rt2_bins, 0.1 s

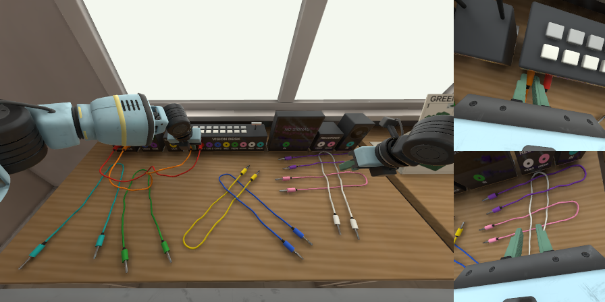R 487 -384 127, 42 1 -91, 1 -100 -1, 27. L 648 150 58, 40 1 -92, 2 -100 0, 13. Base. Head 0 46. Camera 187 0 505, 70 0 -71, 0 -100 0

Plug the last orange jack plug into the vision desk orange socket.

0 128 128 128 128 128 128 192 127 128 128 128 128 128 255 128 128 128 128 128
